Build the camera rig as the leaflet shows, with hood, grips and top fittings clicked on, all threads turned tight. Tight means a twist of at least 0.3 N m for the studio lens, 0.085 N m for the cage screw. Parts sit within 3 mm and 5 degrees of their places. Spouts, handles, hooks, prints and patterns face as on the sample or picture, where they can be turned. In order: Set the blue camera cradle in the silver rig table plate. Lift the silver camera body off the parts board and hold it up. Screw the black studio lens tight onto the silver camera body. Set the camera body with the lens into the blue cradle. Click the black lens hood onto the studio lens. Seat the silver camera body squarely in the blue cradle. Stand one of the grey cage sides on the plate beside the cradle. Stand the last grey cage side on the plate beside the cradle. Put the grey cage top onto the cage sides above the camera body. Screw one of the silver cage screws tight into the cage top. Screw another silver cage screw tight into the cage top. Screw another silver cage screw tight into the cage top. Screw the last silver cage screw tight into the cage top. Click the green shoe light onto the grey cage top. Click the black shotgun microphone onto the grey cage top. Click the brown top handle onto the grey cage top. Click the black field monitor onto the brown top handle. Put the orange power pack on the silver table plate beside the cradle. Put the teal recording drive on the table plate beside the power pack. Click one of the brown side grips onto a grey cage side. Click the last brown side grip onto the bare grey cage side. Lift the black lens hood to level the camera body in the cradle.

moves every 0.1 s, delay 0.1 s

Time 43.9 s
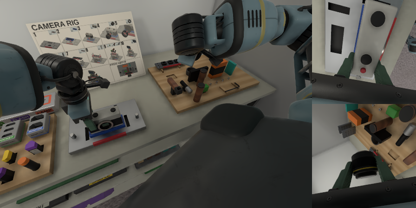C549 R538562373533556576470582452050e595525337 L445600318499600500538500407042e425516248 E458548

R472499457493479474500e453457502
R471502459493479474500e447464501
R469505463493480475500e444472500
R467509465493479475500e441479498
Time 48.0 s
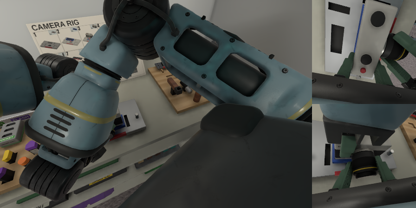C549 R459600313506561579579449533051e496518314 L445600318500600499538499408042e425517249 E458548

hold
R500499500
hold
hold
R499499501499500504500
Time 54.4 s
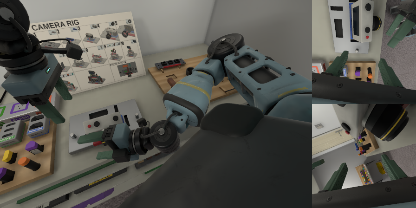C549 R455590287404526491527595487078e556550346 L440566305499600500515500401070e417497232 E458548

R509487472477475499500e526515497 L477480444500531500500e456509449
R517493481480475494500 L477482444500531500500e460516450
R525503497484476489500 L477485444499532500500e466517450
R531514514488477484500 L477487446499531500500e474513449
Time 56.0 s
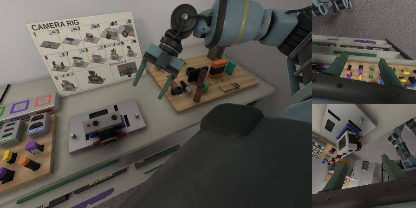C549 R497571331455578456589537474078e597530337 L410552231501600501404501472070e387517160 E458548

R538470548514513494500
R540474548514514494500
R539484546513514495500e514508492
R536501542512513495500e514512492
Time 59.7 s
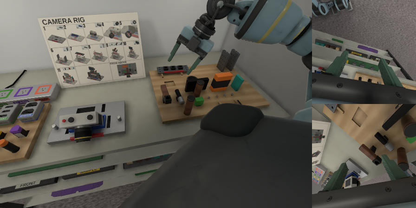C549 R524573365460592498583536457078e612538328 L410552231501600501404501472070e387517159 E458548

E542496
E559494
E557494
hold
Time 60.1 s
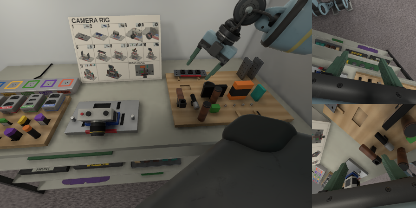C548 R545573359460592505575536444078e626538308 L411553246501600501401501489070e377518179 E468547

hold
hold
hold
hold
hold
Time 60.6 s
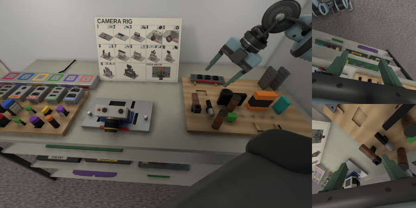C547 R557574354461592509569536437078e633538296 L413553254501600501400501498070e373518191 E473547

hold
R507495505498500499500
R516492512495501498500
R527496521492502497500
R537506527488503496500
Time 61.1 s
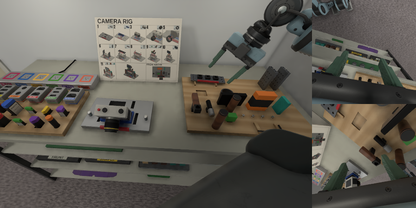C547 R560572357462592506570533436078e632537297 L413553254501600501400501498070e373518191 E473547

R543519528486503494500
R543530525485504494500
R537539519486504494500
R530543512488503495500
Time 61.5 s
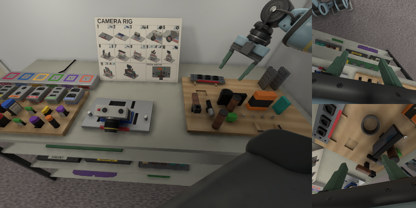C547 R577578368469594489568514428078e626536304 L413553254501600501400501498070e372518191 E473547

R519542507492502496500e490504512
R509537503496501497500e493504507
R503527502
R502520500
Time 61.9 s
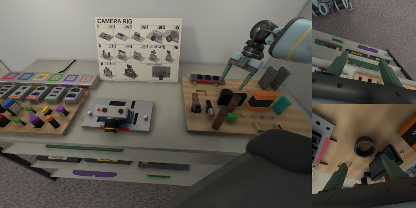C547 R587597371474594477566500425078e621538309 L413553254501600501400501498070e373518191 E473547

R500510500
R500503500
hold
R500500500
R500502500
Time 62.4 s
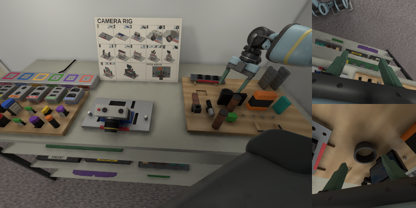C547 R587600371474594477566500425078e621539309 L413553254501600501400501498070e373518191 E473547

R501508498499500499500
R501514497
R501518498500499499500
R500518499500499499500
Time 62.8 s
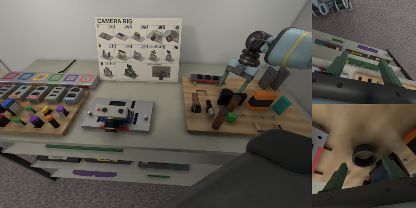C547 R587605371475594477566499425078e621540310 L413553254501600501400501498070e373518191 E473547

R500515499
R500511500
R500506500
hold
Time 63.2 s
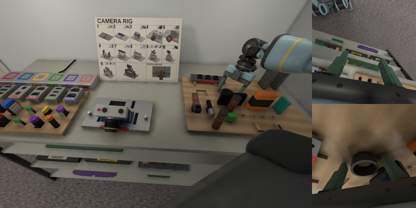C547 R587610370476594476567498426078e620542310 L413553254501600501400501498070e373518191 E473547

hold
R501499500500500500460
R501499500500500500460
R500500500500500500460
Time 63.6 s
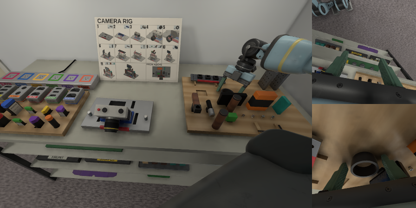C547 R587611370476594476567498426070e620542310 L413553254501600501400501498070e373518191 E473547

R500500500500500500460
R500500500500500500490
R500500500500500500490
R500500500500500500490
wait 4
R500487500
R500473500
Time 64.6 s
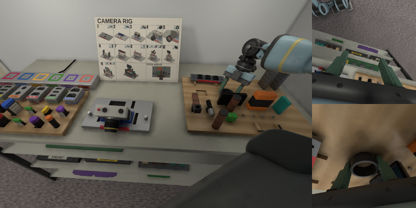C547 R587610370476594476567498426056e620542310 L413553254501600501400501498070e373518191 E473547

R499457499
R498447499501498500500
R496440498502493500500e501483498 Le500500500
R494439497504489500500e499482499
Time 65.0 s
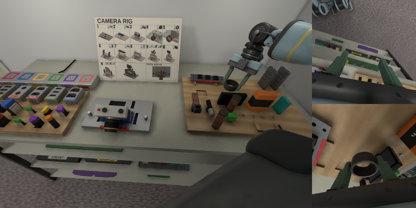C547 R587594370476594477567499426056e622538309 L413553254501600501400501498070e373518191 E473547

R489445495508481500500e499484499
R484455494511474501500
R481470494513470501500
R480484494513470501500
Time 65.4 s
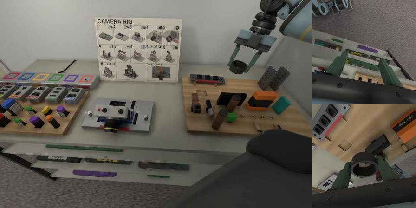C547 R582571369481597482584507447056e621532308 L413553254501600501400501498070e372518191 E473547

R481493495513470501500
R481496495514470501500
R480496495514470501500
R480496495514470501500
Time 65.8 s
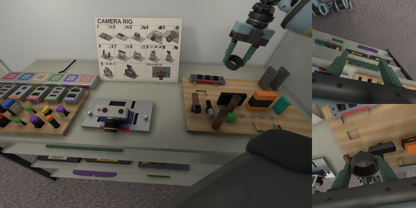C547 R575566367485599492598514486056e623532307 L413553254501600501400501498070e372518191 E473547

R479496494513470501500
R479496494513470501500
R479496494513469500500e503498496
R480496494513470499500
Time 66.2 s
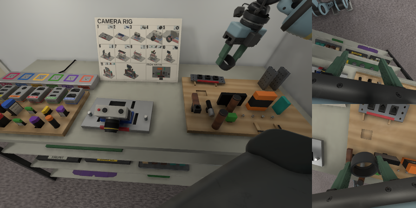C547 R565564364484598506591513539056e624532306 L413553254501600501400501498070e372518191 E473547

R479496494513470498500
R479498493513470496500
R480499492513471493500
R480500492512471490500
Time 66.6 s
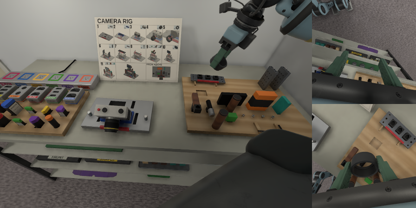C547 R556563361482597517564499577056e624531305 L413553254501600501400501498070e373518191 E473547

R479500492512471489500
R479499492513471489500e492493506
R479499492513472489500e494494505
R479499492513472489500e492494506
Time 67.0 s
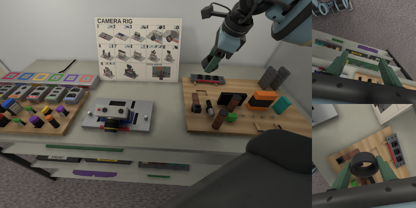C547 R547563357487595527524476594056e621529308 L413553254501600501400501498070e373518191 E473547

R479500492512472490500e493495505
R479499493512471490500
R478499492513471489500
R478499492513472489500
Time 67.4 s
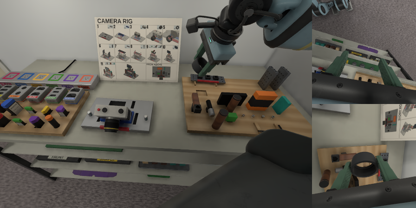C547 R538562354487591539478459588056e618527310 L413553254501600501400501498070e373518191 E473547

R478500491512472488500
R479500492511474488500
R487500495507484493500
R495500498503494498500
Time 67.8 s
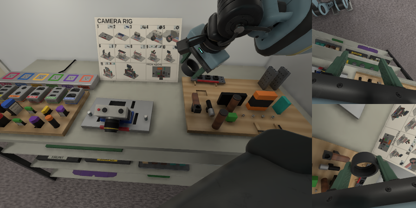C547 R529562351484586549438453562056e614526313 L413553254501600501400501498070e373518191 E473547

hold
hold
R491501496505490492500e492491504
R482502491510479484500e480489510
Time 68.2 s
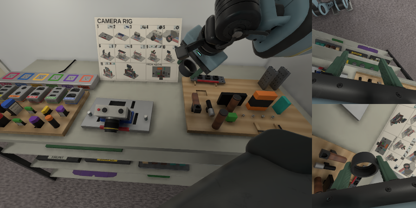C547 R527562350483585550434452558056e613526314 L413553254501600501400501498070e372518191 E473547

R477502489512476480500e475487513
R478504489511477479500
R478503489512477479500
R478503489512477479500
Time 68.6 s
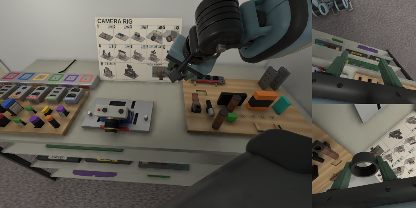C547 R519563346487580558409467525056e603520318 L413553254501600501400501498070e373518191 E473547

R478503489512477479500
R477503489511478479500
R477503489511478480500e468485505
R477502489512477479500
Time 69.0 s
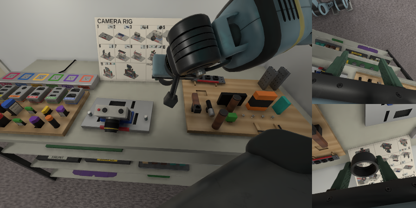C547 R509564341490573568401497488056e590516323 L413553254501600501400501498070e373518191 E473547

R477502489512477479500
R477503488512477479500
R477504488511479478500
R476504488511480477500 L501499501500499500500
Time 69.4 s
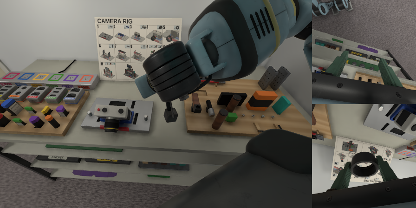C547 R499565337486563576415532458056e576510324 L413553254501600501400501498070e373518191 E473547

R476505487511482475500 L504496508500496500500
R478505487510485476500 L507493515500493500500
R487504492506491485500e474502499 L505495512500494500500
R496501498e496520509 L502498504
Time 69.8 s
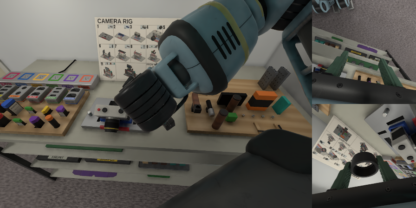C547 R490567331487555582446565447056e558505322 L415551258501600501400501492070e373516195 E473547

R501500501500499499500e505530513
R501500501500500500500e504532512
R501500501e503532510
Re503532509
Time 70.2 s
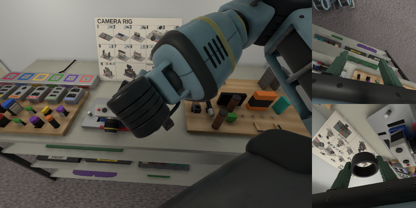C547 R488567331487555583451569446056e557515326 L415551259500600501400501490070e373515196 E473547

R501499501e502531507
R500500501501500499500e499529506 L501500502500499500496
R492503496504496491500e483505499 L508501517500492500500
R482506489509490480500e464473490 L517503536500482500500
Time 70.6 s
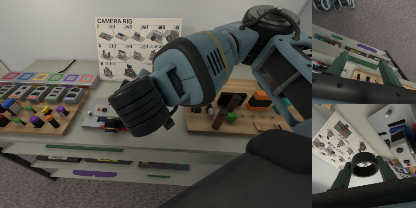C547 R488567331487555583451569447056e558528330 L415551259501600501401501490066e374515196 E473547

R476506485511486473500e452454480 L523506550500475500500
R477507486511486471500e450458474 L525509554500472500500
R477506486511487471500e453472475 L527510556500471500500
R477507486511487472500 L528513556500471500500
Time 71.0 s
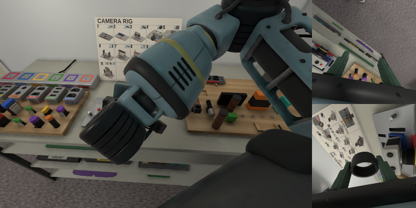C547 R481569326490547588483586452056e540514322 L422552275500600500407500463066e380509215 E473547

R476507486510486472500 L527515556500472500500
R476506485510486472500 L526516555501473500500e533498547
R475511485511486472500 L526519554501472500500e536501545
R475519485511486472500e464511478 L526522554501472500500e539505544
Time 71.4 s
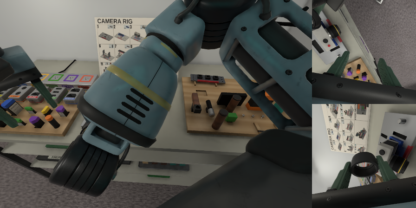C547 R470572320490535593535589471056e522510312 L435559301500600499434500425066e393507237 E473547

R480533488509489477500e471535492 L525524554500473500500
R485546492507492482500e477554501 L525525553500474500500
R491549496505494489500e484552503 L523529548501476500500
R496543497502497495500e490542500 L519532541501479500500
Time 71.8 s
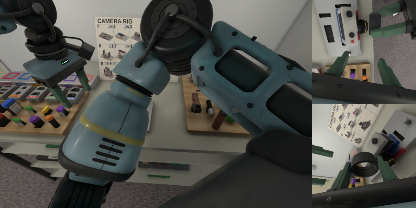C547 R461585315485526596567573491056e509523307 L446569324500600499469499405066e411511256 E473547

R499534498e494529499 L513535528501485500500
R500525499e495519497 L508534517501492500500
R500515500e498511499 L502530507501496500500
L500522503
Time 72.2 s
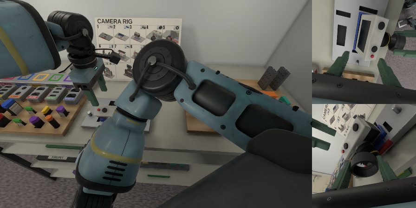C547 R460600314484524596571570494056e506537306 L452582336500600499490499400066e423521266 E473547

L499512501
L500504500
hold
hold
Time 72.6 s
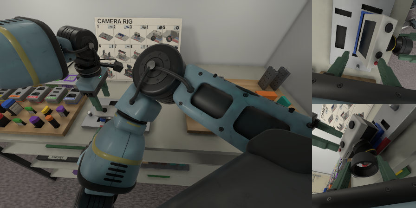C547 R460602314483525596571571494056e506538306 L452590338500600500492500400066e423524266 E473547

L498508502501501501500
L496516503
L497523502
L497532502501500501500
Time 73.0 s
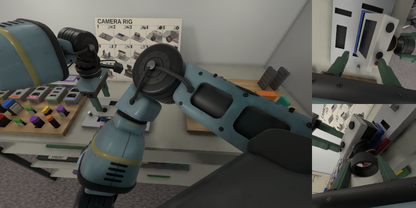C547 R460602314484524596571571494056e505538307 L452590338500600501492501400066e423525267 E473547

L497537502
L497541502502501501460
L498502504500500500500
hold
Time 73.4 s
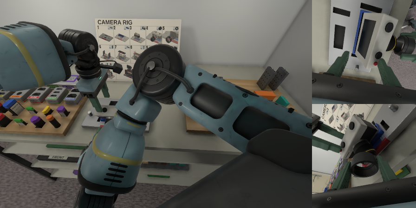C547 R459602314483524596570571494056e505538308 L451591339501600498492498400065e424527269 E473547

L499502508505499501517
L499505501504500501500
hold
hold
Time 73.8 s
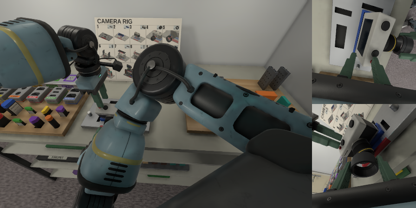C547 R460602314483524596571571494056e505538307 L451590339500600498492498400043e424526268 E473547

hold
hold
R500500495 L500499501
R499501491e498508498 L500496500
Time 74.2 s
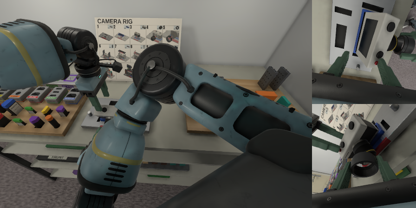C547 R460602314484524596571571494056e506538306 L451590338500600499492499400066e424526267 E473547

R499500491e498508498 L500494498505500500500
R500500495 L499494496508500499503
R499500497 L499497496
hold
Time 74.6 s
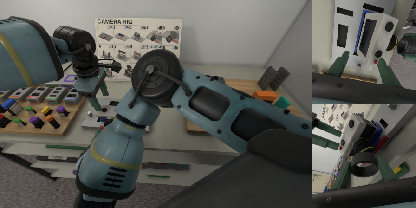C547 R459602311483525596571571494056e505540306 L451589337501600505492505400069e419523265 E473547

L501500500
hold
hold
hold
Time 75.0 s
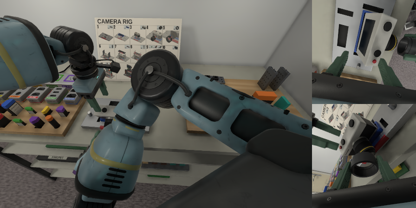C547 R459602310483525596571571494056e505540305 L451589337501600506492506401069e418523264 E473547

L499502498505501500500
L498504495511501499500
L497505491516500498500
R500500499 L496505488519501498500
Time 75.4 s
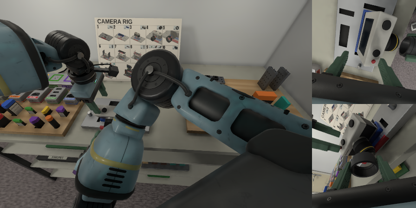C547 R459602311483525596571571494056e505540305 L451589336502599514491514401069e414521261 E473547

L497506488520501498500
L498508490519501498500
L501514498512501498500e489500491
L502520506
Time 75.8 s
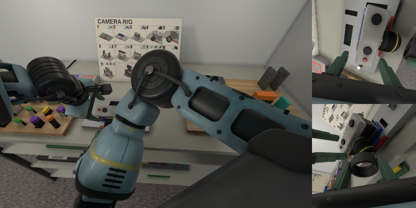C547 R459602310483525596571571494056e505540306 L450593331505590544491544411069e401518251 E473547

L502519509501500500500
L500513507500500500460
R500500500 L500506503500500500460
L500503501500500500460
